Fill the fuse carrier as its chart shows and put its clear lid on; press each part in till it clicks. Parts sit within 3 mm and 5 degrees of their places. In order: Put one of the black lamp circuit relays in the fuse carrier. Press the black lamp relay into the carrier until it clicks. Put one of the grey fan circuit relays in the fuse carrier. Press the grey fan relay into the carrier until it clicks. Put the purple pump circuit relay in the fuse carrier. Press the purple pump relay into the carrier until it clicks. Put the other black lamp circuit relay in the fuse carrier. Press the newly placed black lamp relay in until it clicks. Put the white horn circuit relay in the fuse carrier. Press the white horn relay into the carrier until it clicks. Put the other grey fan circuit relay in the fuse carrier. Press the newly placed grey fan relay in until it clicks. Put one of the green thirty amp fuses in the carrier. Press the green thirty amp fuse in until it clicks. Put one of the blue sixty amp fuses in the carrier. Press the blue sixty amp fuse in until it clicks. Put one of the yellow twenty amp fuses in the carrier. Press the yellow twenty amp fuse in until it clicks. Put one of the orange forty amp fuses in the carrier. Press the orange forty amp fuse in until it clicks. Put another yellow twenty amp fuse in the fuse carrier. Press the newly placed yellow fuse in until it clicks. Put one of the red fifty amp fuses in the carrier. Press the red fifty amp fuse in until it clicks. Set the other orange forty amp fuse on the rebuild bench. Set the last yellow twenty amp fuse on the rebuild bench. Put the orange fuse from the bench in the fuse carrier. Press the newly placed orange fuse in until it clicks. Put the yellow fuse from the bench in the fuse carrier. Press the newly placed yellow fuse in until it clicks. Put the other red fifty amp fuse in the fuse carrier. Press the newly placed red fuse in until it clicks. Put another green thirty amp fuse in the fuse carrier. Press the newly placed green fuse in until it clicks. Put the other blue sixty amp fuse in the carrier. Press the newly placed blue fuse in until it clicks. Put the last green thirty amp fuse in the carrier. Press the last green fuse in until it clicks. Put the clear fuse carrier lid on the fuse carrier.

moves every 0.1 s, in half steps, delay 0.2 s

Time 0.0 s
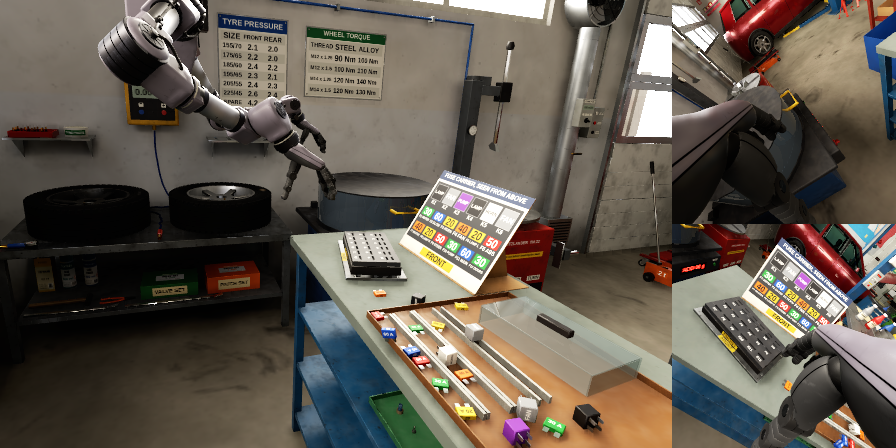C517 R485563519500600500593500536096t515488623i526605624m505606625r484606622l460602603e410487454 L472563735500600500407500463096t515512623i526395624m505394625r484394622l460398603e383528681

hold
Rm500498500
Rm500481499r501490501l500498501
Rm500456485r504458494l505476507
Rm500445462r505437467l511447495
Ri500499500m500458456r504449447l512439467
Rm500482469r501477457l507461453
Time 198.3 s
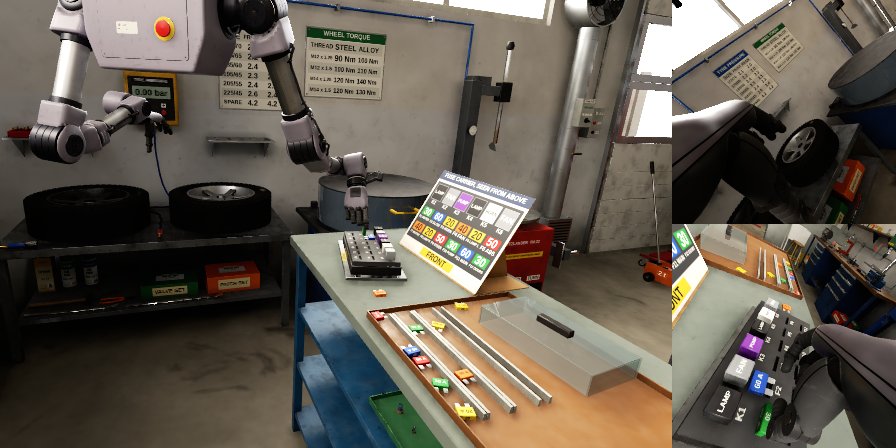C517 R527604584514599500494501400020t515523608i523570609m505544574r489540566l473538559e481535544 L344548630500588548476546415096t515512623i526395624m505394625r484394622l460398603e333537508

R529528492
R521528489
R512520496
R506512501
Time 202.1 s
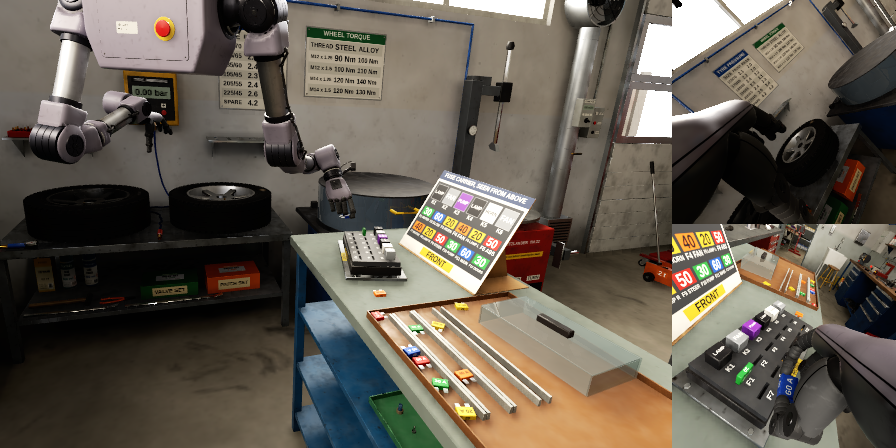C517 R512599594522598504523499403014t515527608i523565609m505545562r488543555l472540551e464538545 L344548630499588548476546415096t515512623i526395624m505394625r484394622l460398603e334537508

R453568523499478510500
R470570516501480508500t502510497i499490495
R487566508503486506500t502513496i499488494
R494558503t503515495i499486493
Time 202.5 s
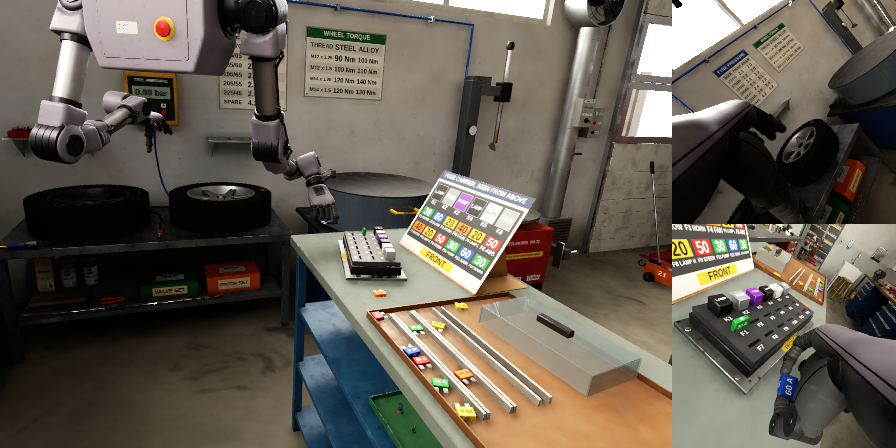C517 R498609600515599504537498407014t515527608i523565609m505545562r488543555l472540551e455537551 L344548630499588548476546415096t515512623i526395624m505394625r484394622l460398603e334537508

R502548500t503516494i499485492
R502540500t503518493i498483491
R500530500t503519492i498482490
R500520500
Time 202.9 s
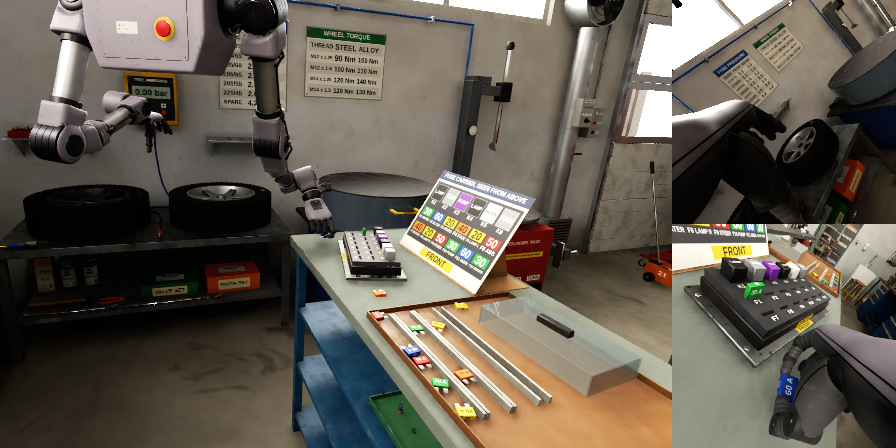C517 R496621601513599506543500410014t515527608i523565609m505545562r488543555l472540551e456534556 L344548630499588548476546415096t515512623i526395624m505394625r484394622l460398603e334537508

R500510500t504517493i499483491
Rt503512496i499488494
Rt502508497i499492496
hold
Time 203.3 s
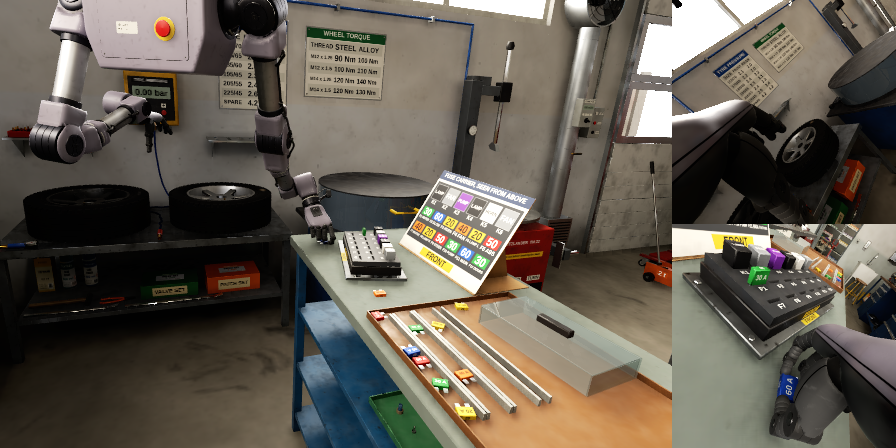C517 R496626601513599506543500410014t514527608i523565609m505545562r488543555l472540551e457532560 L344548630500588548476546415096t515512623i526395624m505394625r484394622l460398603e334537508

Rt502506498i500494497
Rt501502499i500498499
Rt500499500i500500501
Ri500501500
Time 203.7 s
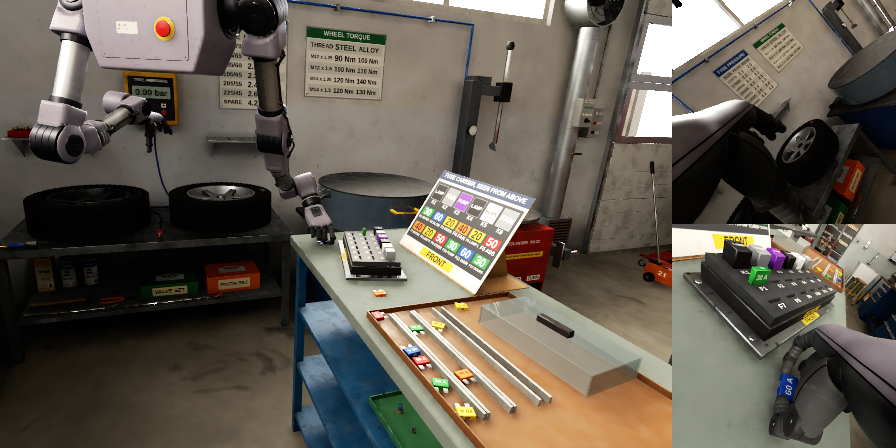C517 R496626601513599506543500410014t515527608i523565609m505545562r488543555l472540551e457532560 L344548630500588548476546415096t515512623i526395624m505394625r484394622l460398603e333537508

Rt500499500
Rt500499500i500501499
Rt500497500i500503499
Rt500494501i501506500m500499503r500499503l500499502
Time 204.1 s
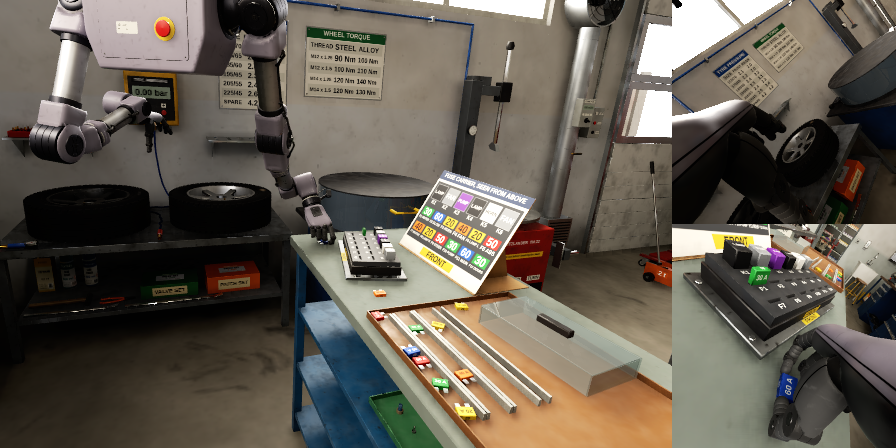C517 R496626601513599506543500410016t515525608i523567610m505545562r488543555l472540551e457532560 L344548630500588548476546415096t515512623i526395624m505394625r484394622l460398603e333537508

Rt500495500m500498507r500497506l501498505
Rt500498500i500502500m500499508r500498508l501498506
Rt501501500m500499507r500498506l500498505
R500492500m500500505r500500504l500499504
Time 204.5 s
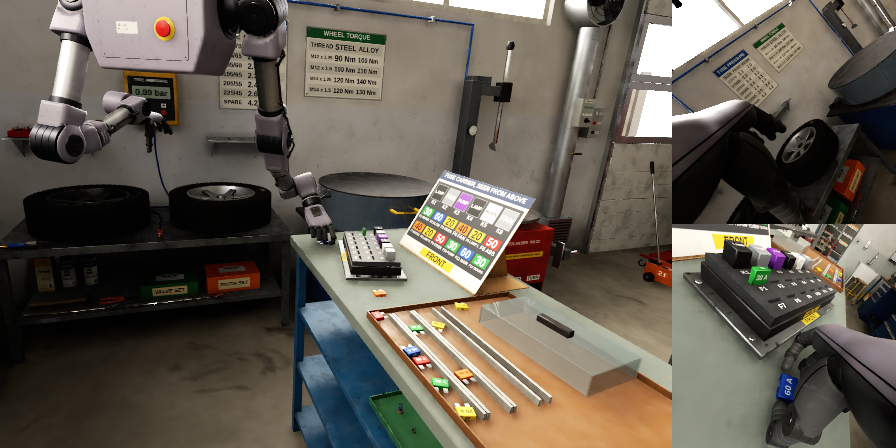C517 R496626601513599506543500410024t515520608i523572610m505543567r489541560l473539554e457532560 L344548630500588548476546415096t515512623i526395624m505394625r484394622l460398603e333537508

R500480500r500500503
R500466500m500500502
R498460500500498502500
R496468501499488510500
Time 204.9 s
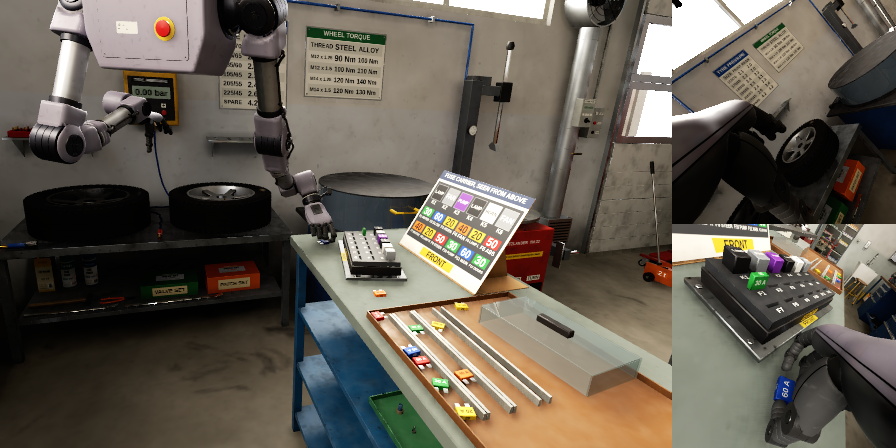C517 R496623601512599506543500410022t516521608i523572609m505543573r489540565l473537559e456533558 L344548630500588548476546415096t515512623i526395624m505394625r484394622l460398603e333537509

R494482499497476521500
R494490499498464529500
R494488501499456536500
R492488501502448540500
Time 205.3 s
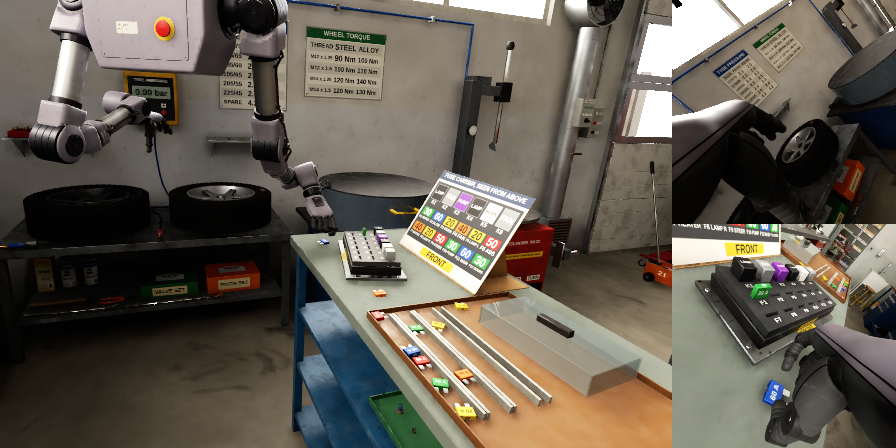C517 R495618602502600506552504415022t516521609i523572609m505543574r489540566l473537559e455537551 L344548630500588548476546415096t515512623i526395624m505394625r484394622l460398603e333537509

R494486501506444542500
R492484501508442541500
R492484501510438539500
R495484505511436535500
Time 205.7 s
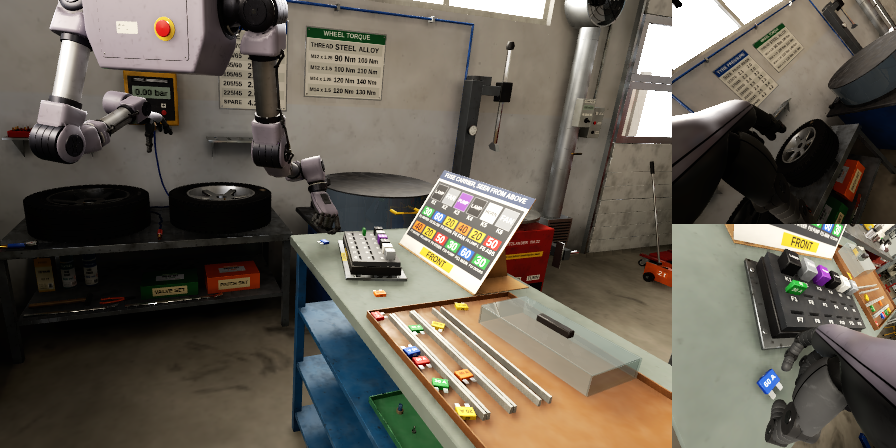C517 R492615602473596504576524439022t516521609i523572609m505543574r489540566l473537559e457539543 L344548630500588548476546415096t515512623i526395624m505394625r484394622l460398603e333537509

R495486505513436531500
R497486505516434528500
R499490504516434526500
R501492504518434524500
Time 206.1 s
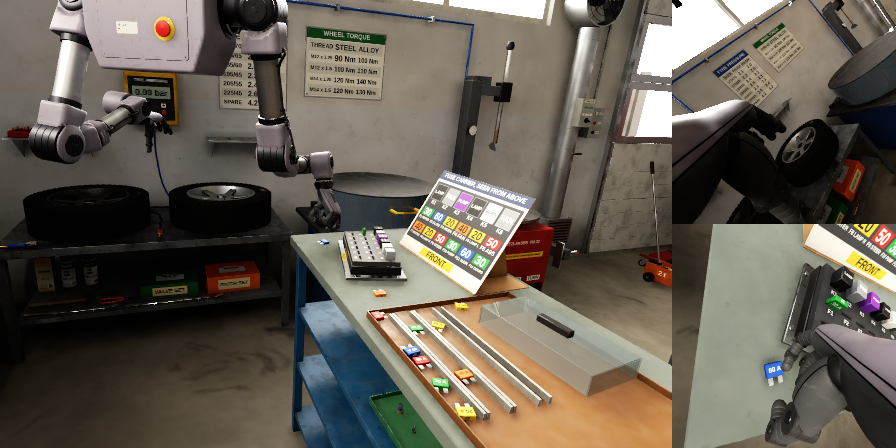C517 R490611602451587493586547479022t516521609i523572609m505543574r489540566l473537559e462541536 L344548630500588548476546415096t515512623i526395624m505394625r484394622l460398603e333537509

R501494506519434521500
R501496506521434519500
R501496506523434519500
R501498508525434519500
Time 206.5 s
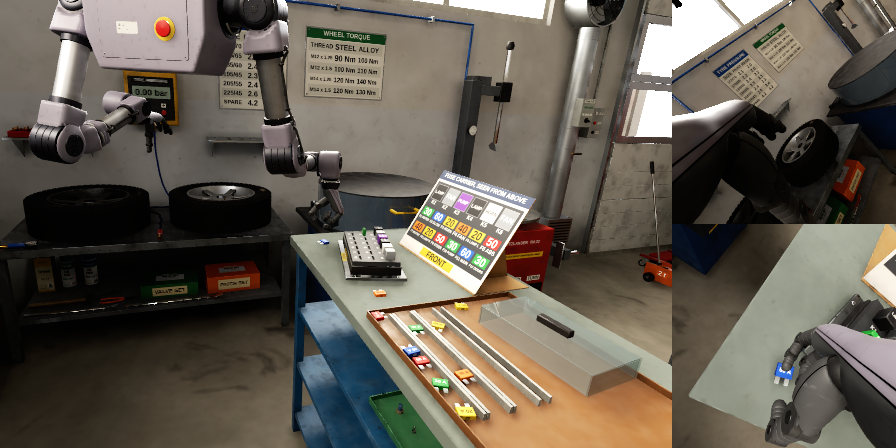C517 R490610602444580478576560526022t516521609i523572609m505543574r489540566l473537559e468541531 L344548630500588548476546415096t515512623i526395624m505394625r484394622l460398603e333537508

R503500506529434518500
R503502506529436516500
R505504505531438516500
R507508505533440515500
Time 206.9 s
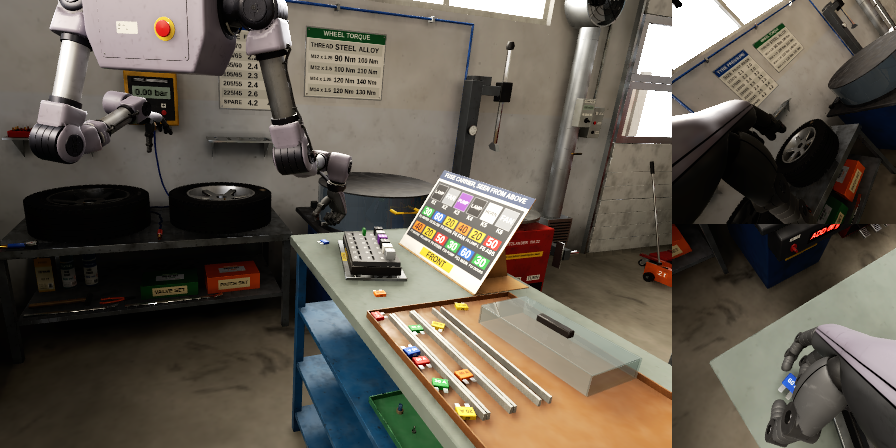C517 R490609603447578467547559566022t516521609i523572609m505543574r489540566l473537559e474540529 L344548630500588548476546415096t515512623i526395624m505394625r484394622l460398603e333537508

R512510502533444515500
R516514500530448514500
R520516501530450514500
R524518499532454512500
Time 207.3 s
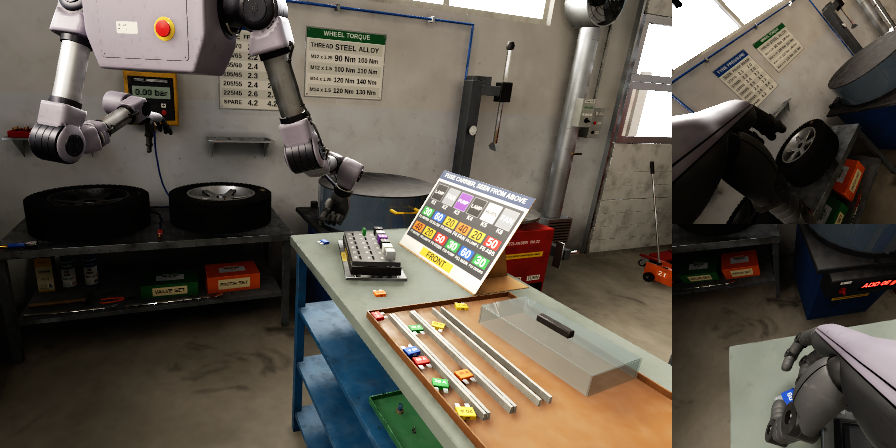C517 R492611604453581464508545589022t516521609i523572609m505543574r489540566l473537559e482538528 L344548630500588548476546415096t515512623i526395624m505394625r484394622l460398603e333537508

R528518496532458510500
R528516496531462506500
R526512498529466504500
R520510497527470502500
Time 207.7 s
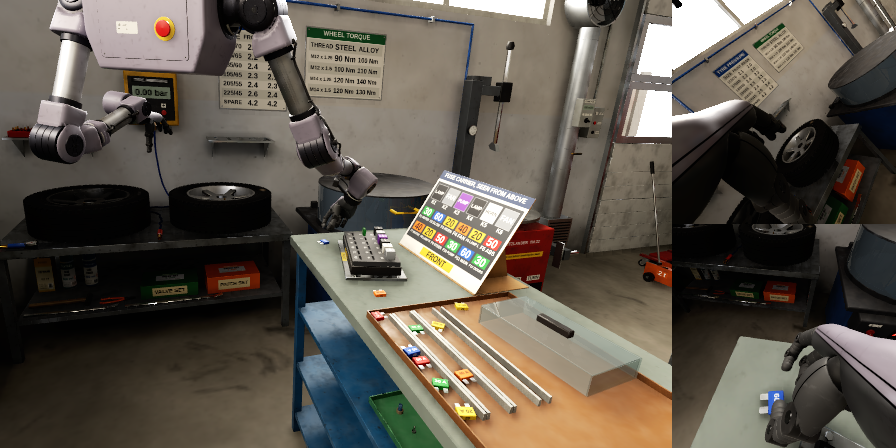C517 R497615604458585467475524594022t516521609i523572609m505543574r489540566l473537559e489535533 L344548630500588548476546415096t515512623i526395624m505394625r484394622l460398603e333537508

R516506498524476501500
R508504499514486500500
hold
hold
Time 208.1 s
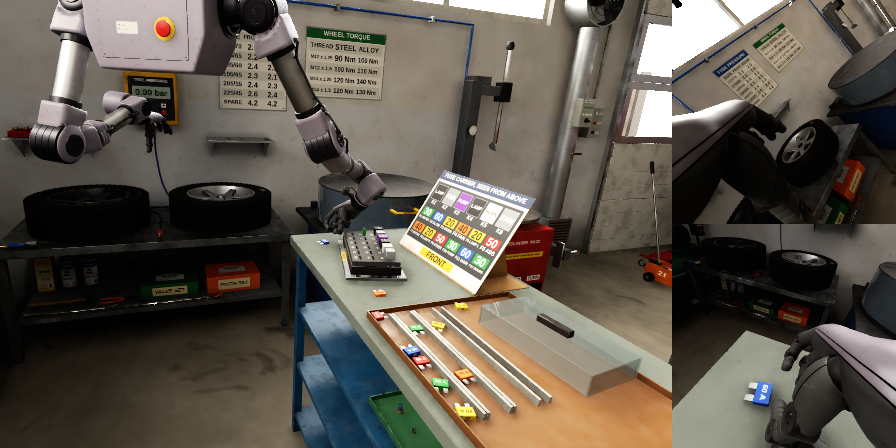C517 R501617604463590476457507590022t516521609i523572609m505543574r489540566l473537559e494532537 L344548630500588548476546415096t515512623i526395624m505394625r484394622l460398603e333537508

hold
R491516495500506498500
R482530490500510498500
R476536487
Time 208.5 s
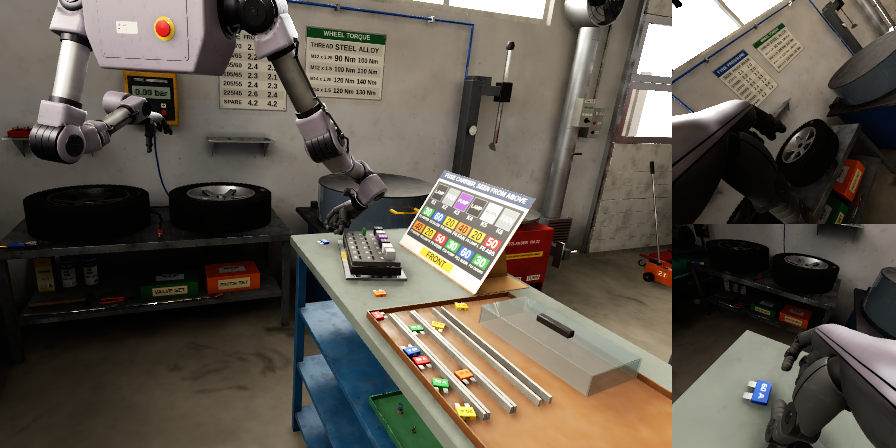C517 R501617604463590476457506590022t516521609i523572609m505543574r489540566l473537559e494531538 L344548630500588548476546415096t515512623i526395624m505394625r484394622l460398603e333537508

R478532491
R485526496
R491522495
R496514499
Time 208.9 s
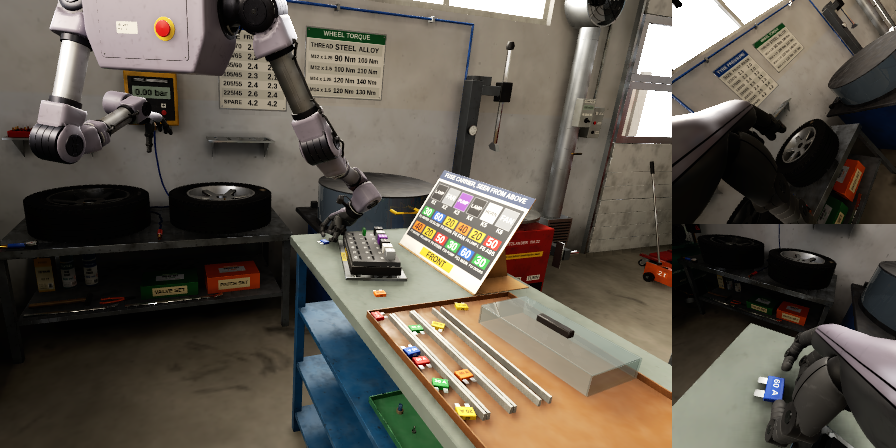C517 R497624602462590477460507592022t516521609i523572609m505543574r489540566l473537559e491533537 L344548630500588548476546415096t515512623i526395624m505394625r484394622l460398603e334537508

R500510500
hold
Rt499500500
Ri500501501
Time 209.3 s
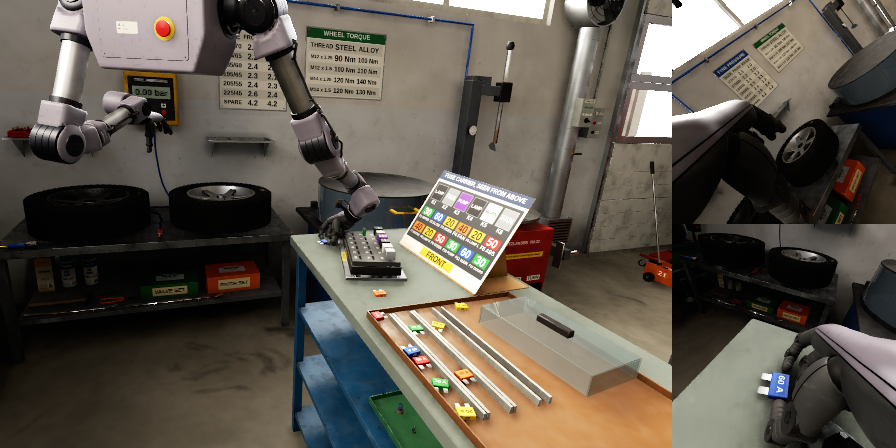C517 R496626602463590477460507592022t516521608i523571609m505543574r489540566l473537559e490533539 L344548630500588548476546415096t515512623i526395624m505394625r484394622l460398603e334537508

hold
Rt499502500i500499501
Rt499505500i499496501
hold
Ri500496501
Ri500496501
Ri500498501
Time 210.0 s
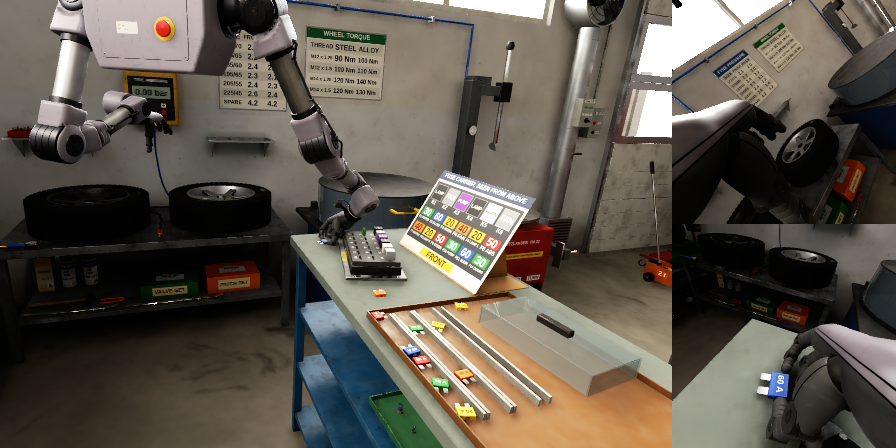C517 R496626602463590478460506592017t516524608i523568609m505543574r489540566l473537559e490533539 L344548630500588548476546415096t515512623i526395624m505394625r484394622l460398603e333537508

Rt500499500i500499499
Rt500502499i500497498m500500498r500500498l500501499
Rt500504499i499495498m500500497r500500497l500500497
R500498498m500500497
R498492498t500505500i499494499m500500497r500500497l500500498
R500482498m500500497r500500497l500500498
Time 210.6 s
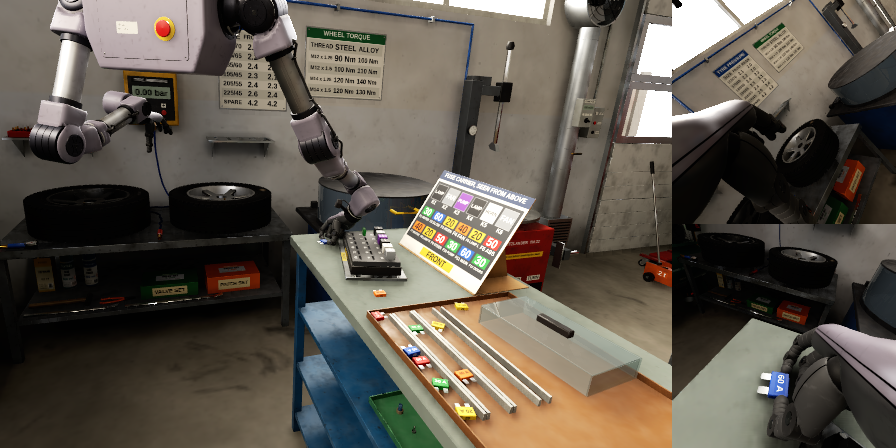C517 R496627602463590477460507592014t516526607i523566608m505543572r489540564l473538558e490533539 L344548630500588548476546415096t515512623i526395624m505394625r484394622l460398603e333537508

R500472498t501503499i500497499m500500497l500500498
R502460500t501502499i500498499m500500497r500500497l500500498
R500454500r500501498l500501499
R500466500i500497499m500501499
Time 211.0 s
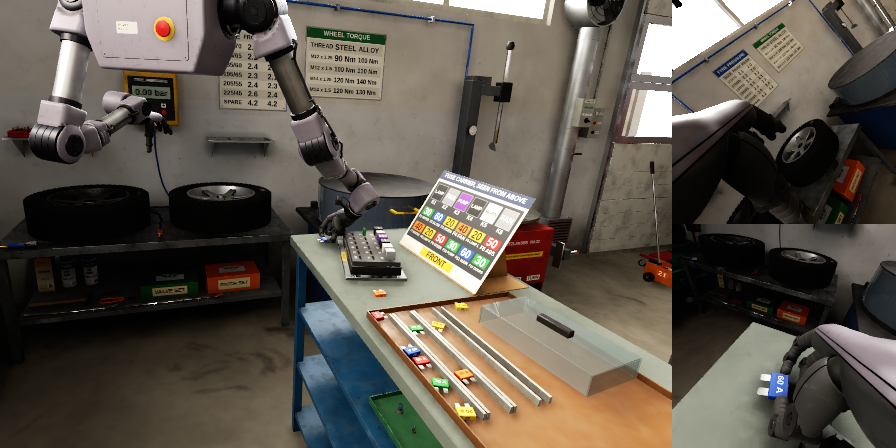C517 R496623602463590477460507592014t515526608i523565609m505543568r489540561l473538555e490534535 L344548630500588548476546415096t515512623i526395624m505394625r484394622l460398603e333537509

Rt500503499m500501499l500501499
Rt500502500r500501500
hold
R500498500500502500500t501503499i500496498m500500501l500500501
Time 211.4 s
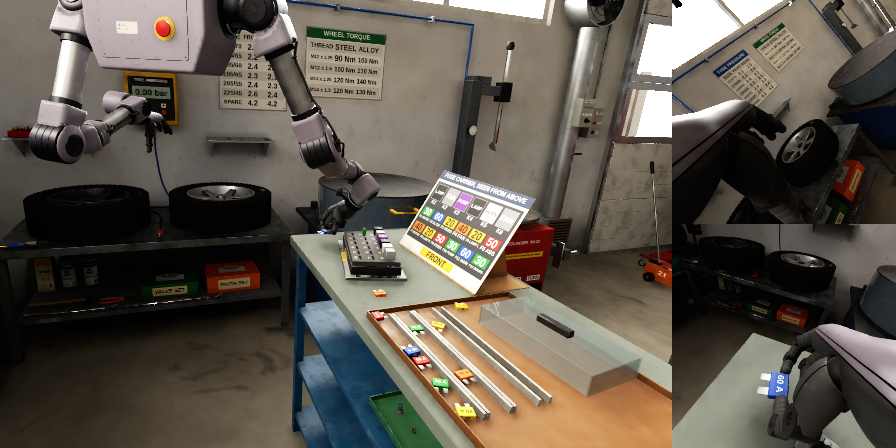C517 R496617602463590477460507592014t516526608i523566610m505544566r488541559l473539554e492534529 L344548630500588548476546415096t515512623i526395624m505394625r484394622l460398603e333537509

R504486497497506490500t501507498i499493497m500500501
R510472497495510479500t501509497i499491497m500500499r500500499l500501499
R513460492496514470500m500500497r500501498
R517454491497516468500t501511496i499490495l500501498
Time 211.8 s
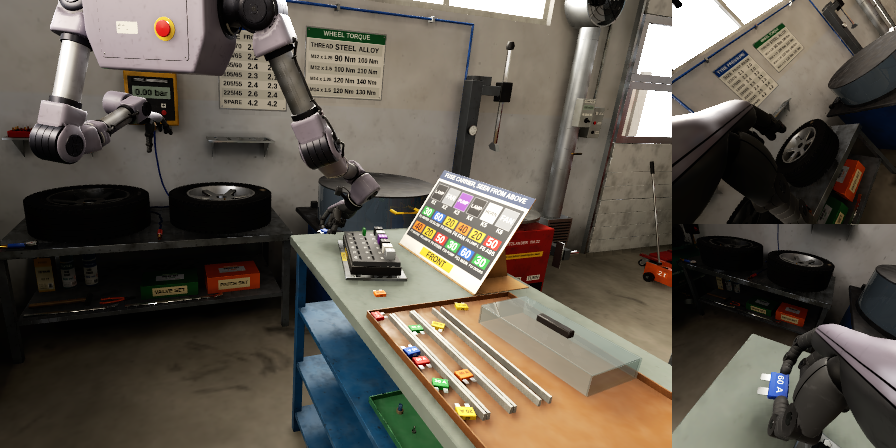C517 R496616602464591477462508592014t515526608i523565609m505544567r488542559l473539554e491535528 L344548630500588548476546415096t515512623i526395624m505394625r484394622l460398603e333537509

R519454489499518466500t502513496i499488494m500501498r500501498
R521458489503520465500t503515495i499486493l500500499
R518466487507520467500t503517493i499485491
R522470487510520468500t503519492i499483490
